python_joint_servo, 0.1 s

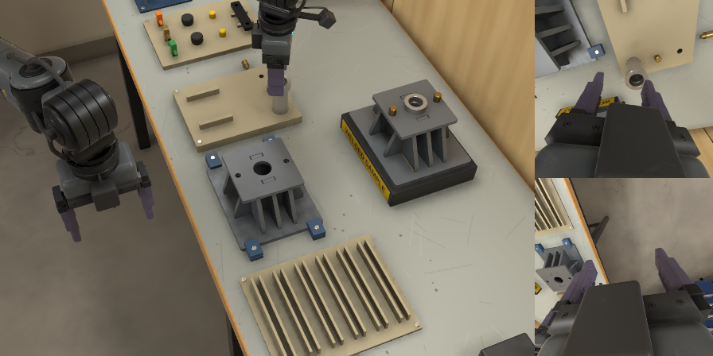R joints -6 4 -25 112 3 -105 23, 355 -102 246, 0 0 -100, 0 -100 0, 94. L joints -57 37 -14 121 -12 -57 -68, 56 273 126, 0 0 -100, -89 46 0, 61. Torso joints 745. Base. Camera 990 -113 1070, -59 23 -78, 37 93 -1
right.servo_j([-0.106, 0.062, -0.442, 1.954, 0.045, -1.832, 0.403])
right.gripper.move(0.094)
left.servo_j([-0.989, 0.642, -0.242, 2.112, -0.216, -0.989, -1.192])
left.gripper.move(0.061)
torso.move(0.745)
base.move(0.000, 0.000, 0.000)

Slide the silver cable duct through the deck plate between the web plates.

right.servo_j([-0.106, 0.063, -0.442, 1.954, 0.044, -1.832, 0.403])
left.servo_j([-1.023, 0.688, -0.255, 2.093, -0.174, -0.931, -1.237])
